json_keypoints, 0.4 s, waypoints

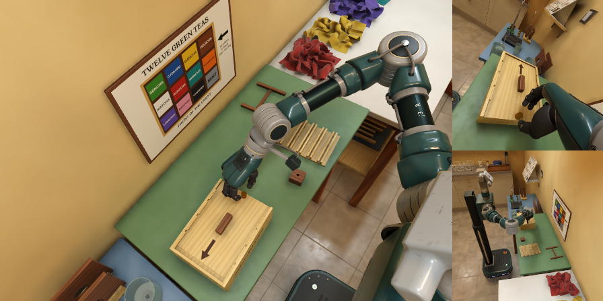R 437 -83 122, -2 1 -100, 34 94 0, 29, tips 15 25 125, 24 69 126, 6 69 125, -10 40 66, -21 40 59. Base. Camera 220 189 887, 36 -39 -85, -82 -57 -9
{"arm": {"points": [439.1, -84.6, 242.1, 428.5, -106.4, 122.0, 445.3, -60.5, 122.1], "thumb": [14.9, 24.7, 124.8], "index": [23.9, 68.6, 125.6], "middle": [6.3, 68.6, 125.4], "ring": [-9.7, 39.9, 65.7], "little": [-21.3, 39.5, 59.2]}, "base": [0.0, 0.0, 0.000]}

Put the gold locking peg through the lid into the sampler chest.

{"arm": {"points": [426.9, -84.2, 300.9, 410.4, -124.9, 180.7, 440.9, -41.2, 181.1], "thumb": [15.1, 4.5, 124.9], "index": [24.0, 88.9, 125.7], "middle": [6.3, 89.7, 125.5], "ring": [-9.7, 39.9, 65.5], "little": [-20.9, 39.2, 60.0]}, "base": [-0.1, -0.2, 0.000]}
